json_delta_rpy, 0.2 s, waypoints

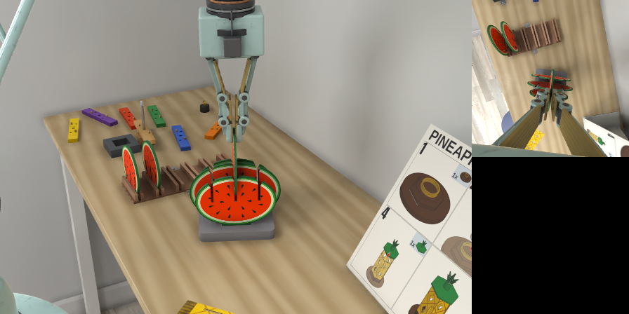R 538 -564 224, 0 0 -100, -40 -92 0, 4. Base. Camera -503 -76 737, 81 -38 -45, -44 -90 -2

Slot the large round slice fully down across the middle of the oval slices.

{"arm": {"position": {"x": 0.0, "y": -0.1, "z": -3.3}, "grip": 0.00}, "base": {"forward": -0.1, "left": 0.0, "turn_left": 0.0}}
